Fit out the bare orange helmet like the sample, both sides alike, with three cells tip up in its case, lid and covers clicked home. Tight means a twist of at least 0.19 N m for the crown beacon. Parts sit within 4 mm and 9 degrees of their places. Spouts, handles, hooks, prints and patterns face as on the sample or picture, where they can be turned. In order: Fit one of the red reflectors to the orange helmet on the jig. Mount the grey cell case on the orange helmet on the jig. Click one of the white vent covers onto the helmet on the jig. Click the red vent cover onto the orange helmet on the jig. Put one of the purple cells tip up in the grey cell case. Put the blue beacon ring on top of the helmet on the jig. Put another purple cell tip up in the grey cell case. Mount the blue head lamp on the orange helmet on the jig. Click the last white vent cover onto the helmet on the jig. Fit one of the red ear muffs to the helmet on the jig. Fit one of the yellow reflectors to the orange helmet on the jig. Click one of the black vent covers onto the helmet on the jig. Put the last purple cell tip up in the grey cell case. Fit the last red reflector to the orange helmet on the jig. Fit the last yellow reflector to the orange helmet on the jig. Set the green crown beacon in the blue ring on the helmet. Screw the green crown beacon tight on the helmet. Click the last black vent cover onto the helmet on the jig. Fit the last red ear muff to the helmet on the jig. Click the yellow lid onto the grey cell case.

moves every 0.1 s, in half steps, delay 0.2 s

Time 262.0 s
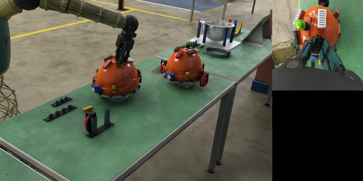C525 R487648673485591538558540429025e387562613

hold
R499506504500498500500
R498512508
R498514508
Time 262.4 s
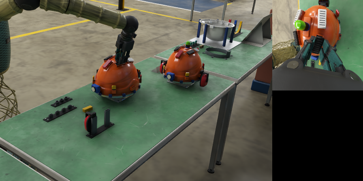C525 R488648673485591538559540429025e387562613

R498512508
R496512505
R496510505
R499506504
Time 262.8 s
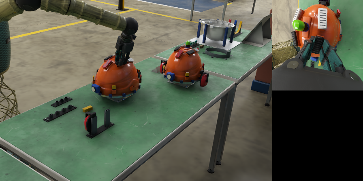C525 R487651674484591538559540430025e388563613

R499504504
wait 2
R498510506
R498516508
R495522511
R494526513
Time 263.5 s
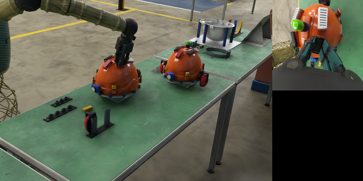C525 R487652674485591538559539430025e388563613

R494528513
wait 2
R496518507
R497508503
R498502501
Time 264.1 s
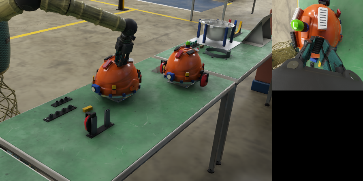C525 R487652675485591538559539430025e388563614

R498498501
R499496502
hold
hold
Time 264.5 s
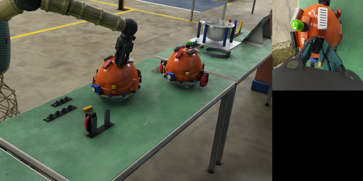C525 R487652675485591538559539430025e388563614

R499498502500500500500e501506496
R499500502500500500511
hold
R499500502
hold
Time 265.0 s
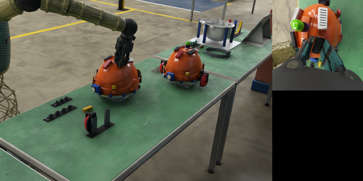C525 R487652675485591538559539430036e388563613

hold
R501494498
R500486494
R499478483498504501500
R496474470496508501509
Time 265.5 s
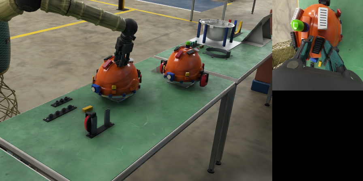C525 R487651674485591538559539430036e388563613

R488480447491516504500
R476494424486528506500
R468510403482538505500
R459526390479544506500e451464461
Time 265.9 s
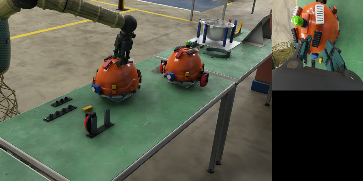C525 R486647665487593535551537422045e382558609

R456536385477548506500e452468463
R457540383477550506500
R454540385478550504500
R456538387479550500500
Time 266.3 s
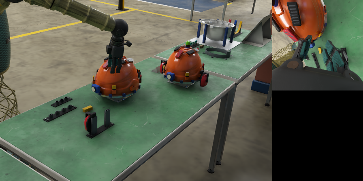C525 R477653641493597524520525405045e372550601

R456540387479550500500e465472486
R456540385482550499500
R458540386482550497500
R456540385483550495500
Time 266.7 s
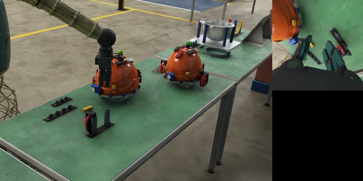C525 R468662617499599512483511402045e364544598

R461534399485546496500
R466528415487538496500e492488506
R479520438489528495500
R486512463493518496500
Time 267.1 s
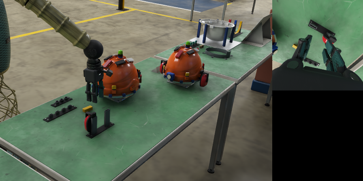C525 R459670593505600500450503413045e360540598

R492504483
hold
hold
hold
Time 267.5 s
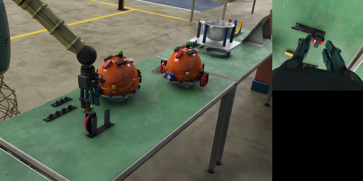C525 R456673585507600496441501420045e359540598

R501508502
R501518502
R499528502499500502500
R499534502
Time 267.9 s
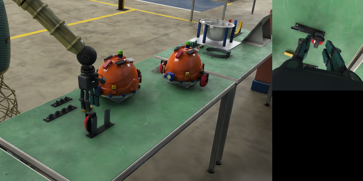C525 R457675586507600496441501419045e361541598

R499534502
R499528502
R499516502
R500508500
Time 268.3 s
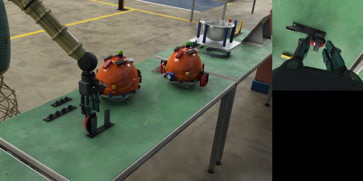C525 R457682586506600496441500419045e364544599

hold
hold
R499498502500500500460
R499498502500500500460
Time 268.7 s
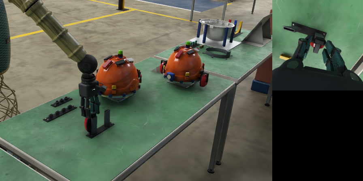C525 R457683585506600496441500419045e365545599

R499498502500500500460
R499500502500500500471
hold
hold
